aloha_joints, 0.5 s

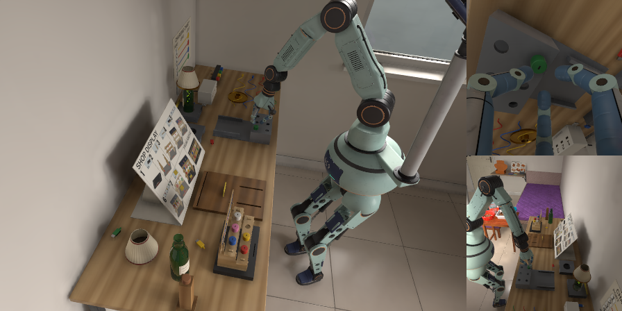R joints 42 27 121 28 18 -46, 334 -298 114, 18 -7 -98, 91 -37 19, 31, tips 0 -24 147, 21 12 147, -20 12 147. Torso joints 291. Base. Camera 793 870 971, -22 -72 -66, -97 22 9
[0.740, 0.474, 2.119, 0.494, 0.316, -0.799, 0.22, 0.000, -0.024, 0.147, 0.021, 0.012, 0.147, -0.020, 0.012, 0.147, 0.291, 0.000, 0.000, 0.000]

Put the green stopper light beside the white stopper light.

[0.731, 0.542, 2.123, 0.617, 0.251, -0.920, 0.22, 0.000, -0.024, 0.147, 0.020, 0.012, 0.146, -0.021, 0.012, 0.146, 0.291, 0.000, 0.000, 0.000]
